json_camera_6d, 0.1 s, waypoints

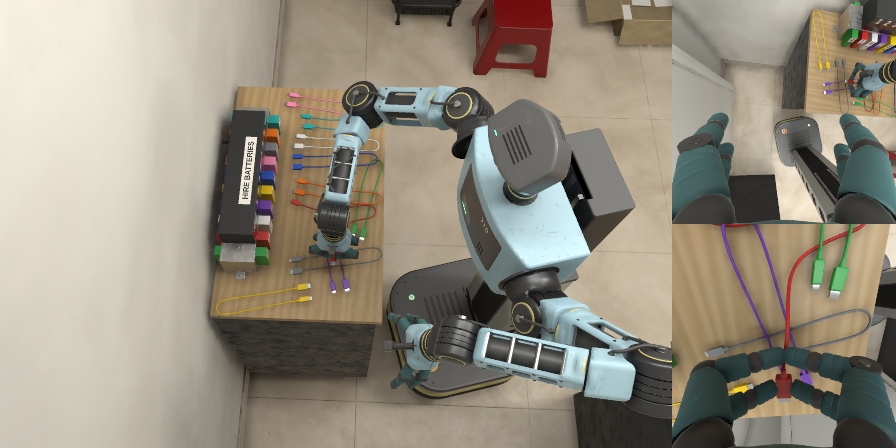R -3 73 1689, 1 40 92, 99 11 -6, 0, tips 19 -6 108, 19 7 108, -19 13 109, -19 -14 109. L 132 251 1287, -32 24 92, -1 -97 25, 112, tips 19 66 131, 19 -66 131, -19 -66 131, -19 66 131. Base. Camera 2435, -1 -40 -92
{"right": {"position": [-0.003, 0.073, 1.689], "rotation": [0.127, -0.910, 0.394, 0.992, 0.112, -0.061], "gripper": 0.000, "thumb": [0.019, -0.006, 0.108], "index": [0.019, 0.007, 0.108], "middle": [-0.019, 0.013, 0.109], "ring": [-0.019, -0.014, 0.109]}, "left": {"position": [0.132, 0.251, 1.287], "rotation": [-0.947, -0.070, -0.313, -0.013, -0.967, 0.254], "gripper": 0.112, "thumb": [0.019, 0.066, 0.131], "index": [0.019, -0.066, 0.131], "middle": [-0.019, -0.066, 0.131], "ring": [-0.019, 0.066, 0.131]}, "base": [0.000, 0.000, 0.000]}

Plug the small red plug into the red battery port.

{"right": {"position": [0.042, 0.094, 1.710], "rotation": [-0.316, -0.869, 0.380, 0.949, -0.295, 0.115], "gripper": 0.000, "thumb": [0.019, 0.000, 0.104], "index": [0.019, -0.002, 0.102], "middle": [-0.019, 0.005, 0.103], "ring": [-0.019, -0.006, 0.103]}, "left": {"position": [0.132, 0.251, 1.287], "rotation": [-0.947, -0.073, -0.314, -0.009, -0.968, 0.251], "gripper": 0.112, "thumb": [0.019, 0.066, 0.131], "index": [0.019, -0.066, 0.131], "middle": [-0.019, -0.066, 0.131], "ring": [-0.019, 0.066, 0.131]}, "base": [0.001, 0.001, 0.000]}
